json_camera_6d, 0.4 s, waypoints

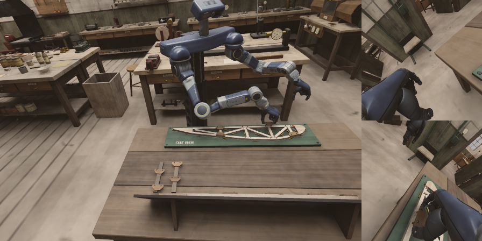R 542 9 1169, 9 81 58, 99 -2 -13, 33, tips 15 13 124, 14 79 125, 7 45 63, -10 42 56, -22 42 51. L 792 -145 1265, 10 81 58, -98 -2 20, 43, tips 15 -7 125, 15 -86 126, 6 -44 74, -10 -40 66, -21 -39 59. Base. Camera 807, -10 -81 -58
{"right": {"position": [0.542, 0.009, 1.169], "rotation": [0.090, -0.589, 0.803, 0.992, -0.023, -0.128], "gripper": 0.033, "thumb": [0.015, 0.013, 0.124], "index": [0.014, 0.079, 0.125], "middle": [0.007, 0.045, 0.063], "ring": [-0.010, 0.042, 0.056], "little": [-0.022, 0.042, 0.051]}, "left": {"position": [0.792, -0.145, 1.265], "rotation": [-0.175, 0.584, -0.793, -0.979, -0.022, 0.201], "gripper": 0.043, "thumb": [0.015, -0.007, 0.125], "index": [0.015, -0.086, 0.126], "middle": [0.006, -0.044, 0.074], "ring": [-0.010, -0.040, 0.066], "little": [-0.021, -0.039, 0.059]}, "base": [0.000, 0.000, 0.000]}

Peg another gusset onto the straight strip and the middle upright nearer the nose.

{"right": {"position": [0.545, 0.012, 1.170], "rotation": [0.092, -0.588, 0.803, 0.991, -0.028, -0.134], "gripper": 0.018, "thumb": [0.015, 0.028, 0.122], "index": [0.016, 0.063, 0.123], "middle": [0.007, 0.045, 0.063], "ring": [-0.010, 0.042, 0.057], "little": [-0.021, 0.042, 0.051]}, "left": {"position": [0.791, -0.145, 1.264], "rotation": [-0.175, 0.584, -0.792, -0.979, -0.021, 0.202], "gripper": 0.042, "thumb": [0.014, -0.007, 0.125], "index": [0.015, -0.086, 0.126], "middle": [0.006, -0.044, 0.074], "ring": [-0.010, -0.040, 0.066], "little": [-0.021, -0.039, 0.059]}, "base": [0.000, 0.000, 0.000]}
